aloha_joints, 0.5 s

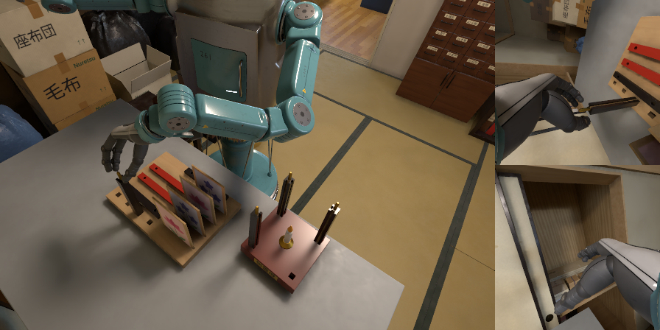R joints 96 57 -42 131 33 -104 113, 525 -292 480, 85 26 -45, 44 -83 36, 96, tips 15 -12 123, 21 106 124, 4 106 125. L joints 76 18 -47 80 74 -68 -69, 634 25 195, 60 -14 -79, 22 98 0, 32, tips 15 -24 124, 24 -70 125, 6 -70 125. Torso joints 264. Base. Camera 868 434 690, -59 -26 -77, -43 90 3
[1.327, 0.318, -0.826, 1.392, 1.287, -1.192, -1.213, 0.33, 0.015, -0.024, 0.124, 0.024, -0.070, 0.125, 0.006, -0.070, 0.125, 1.669, 0.993, -0.732, 2.295, 0.579, -1.808, 1.975, 1.00, 0.015, -0.012, 0.123, 0.021, 0.106, 0.124, 0.004, 0.106, 0.125, 0.264, 0.000, 0.000, 0.000]

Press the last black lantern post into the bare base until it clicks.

[1.253, 0.323, -0.840, 1.392, 1.262, -1.132, -1.253, 0.21, 0.016, -0.030, 0.125, 0.024, -0.064, 0.126, 0.006, -0.064, 0.125, 1.670, 0.994, -0.732, 2.295, 0.579, -1.808, 1.975, 1.00, 0.015, -0.012, 0.123, 0.021, 0.106, 0.124, 0.004, 0.106, 0.125, 0.264, 0.000, 0.000, 0.000]
